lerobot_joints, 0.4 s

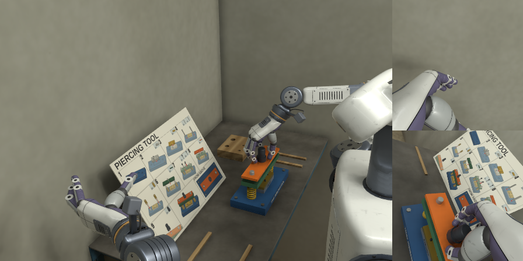R joints 70 123 -74 120 120 -53 -36, 315 -494 955, 0 0 -100, 90 44 0, 38, tips 15 20 125, 24 72 125, 6 73 125, -10 41 65, -22 40 58. L joints 46 26 -24 120 36 -49 113, 586 46 1196, 28 -95 13, -96 -28 2, 96, tips 15 12 123, 21 -106 124, 4 -106 125, -13 -107 122, -28 -104 102. Torso joints 615. Base. Camera 218 643 1632, 24 -86 -45, -97 -24 -6
{"right_j1.pos": 70.5, "right_j2.pos": 123.4, "right_j3.pos": -73.9, "right_j4.pos": 119.9, "right_j5.pos": 120.1, "right_j6.pos": -52.9, "right_j7.pos": -36.3, "right_grip.pos": 39, "right_thumb_x.pos": 15.4, "right_thumb_y.pos": 20.3, "right_thumb_z.pos": 124.6, "right_index_x.pos": 23.8, "right_index_y.pos": 72.5, "right_index_z.pos": 125.4, "right_middle_x.pos": 5.8, "right_middle_y.pos": 73.1, "right_middle_z.pos": 125.2, "right_ring_x.pos": -10.1, "right_ring_y.pos": 41.0, "right_ring_z.pos": 65.1, "right_little_x.pos": -22.0, "right_little_y.pos": 39.8, "right_little_z.pos": 57.9, "left_j1.pos": 46.2, "left_j2.pos": 26.0, "left_j3.pos": -23.8, "left_j4.pos": 120.0, "left_j5.pos": 35.8, "left_j6.pos": -49.1, "left_j7.pos": 113.3, "left_grip.pos": 100, "left_thumb_x.pos": 15.0, "left_thumb_y.pos": 12.0, "left_thumb_z.pos": 123.1, "left_index_x.pos": 21.1, "left_index_y.pos": -105.6, "left_index_z.pos": 124.2, "left_middle_x.pos": 3.9, "left_middle_y.pos": -106.2, "left_middle_z.pos": 125.3, "left_ring_x.pos": -12.6, "left_ring_y.pos": -106.9, "left_ring_z.pos": 121.5, "left_little_x.pos": -28.2, "left_little_y.pos": -104.4, "left_little_z.pos": 102.2, "t1.pos": 615.3, "forward.pos": 0.0, "left.pos": 0.0, "turn_left.pos": 0.0}

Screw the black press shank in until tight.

{"right_j1.pos": 75.6, "right_j2.pos": 107.4, "right_j3.pos": -74.0, "right_j4.pos": 102.6, "right_j5.pos": 131.4, "right_j6.pos": -86.1, "right_j7.pos": -82.6, "right_grip.pos": 39, "right_thumb_x.pos": 15.5, "right_thumb_y.pos": 20.3, "right_thumb_z.pos": 124.7, "right_index_x.pos": 23.8, "right_index_y.pos": 72.8, "right_index_z.pos": 125.4, "right_middle_x.pos": 5.8, "right_middle_y.pos": 73.5, "right_middle_z.pos": 125.2, "right_ring_x.pos": -10.1, "right_ring_y.pos": 40.0, "right_ring_z.pos": 65.7, "right_little_x.pos": -21.2, "right_little_y.pos": 39.2, "right_little_z.pos": 59.5, "left_j1.pos": 46.2, "left_j2.pos": 26.0, "left_j3.pos": -23.8, "left_j4.pos": 120.0, "left_j5.pos": 35.8, "left_j6.pos": -49.1, "left_j7.pos": 113.3, "left_grip.pos": 100, "left_thumb_x.pos": 15.0, "left_thumb_y.pos": 12.0, "left_thumb_z.pos": 123.1, "left_index_x.pos": 21.1, "left_index_y.pos": -105.6, "left_index_z.pos": 124.2, "left_middle_x.pos": 3.9, "left_middle_y.pos": -106.2, "left_middle_z.pos": 125.3, "left_ring_x.pos": -12.6, "left_ring_y.pos": -106.9, "left_ring_z.pos": 121.5, "left_little_x.pos": -28.2, "left_little_y.pos": -104.4, "left_little_z.pos": 102.2, "t1.pos": 615.3, "forward.pos": 0.1, "left.pos": 0.0, "turn_left.pos": 0.0}
